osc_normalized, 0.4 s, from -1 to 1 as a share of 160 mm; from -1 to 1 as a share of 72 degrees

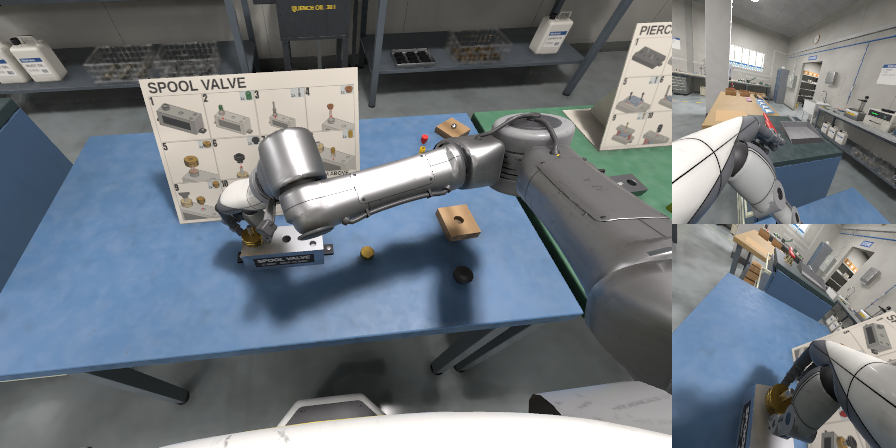R 474 123 86, 1 -2 -100, 42 91 -1, 26, tips 14 20 134, 16 76 136, 7 48 68, -11 47 60. L 413 513 330, 75 6 -66, -7 -98 -18, 104, tips 9 10 133, 25 -112 135, 6 -113 135, -11 -113 131. Base. Head -6 54. Camera 127 -6 579, 58 -6 -81, -10 -100 0

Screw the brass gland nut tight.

[-0.008, -0.005, -0.005, -0.006, 0.000, 0.593, 0.47, 0.009, 0.023, -0.001, 0.005, 0.010, -0.005, 0.000, -0.007, 0.038, 0.000, -0.007, 0.031, -0.001, 0.005, -0.002, 0.000, 0.000, 0.000, -1.00, 0.000, 0.000, 0.000, 0.000, 0.000, 0.000, 0.000, 0.000, 0.000, 0.000, 0.000, 0.000, 0.000, 0.000, 0.000, 0.000, 0.000]
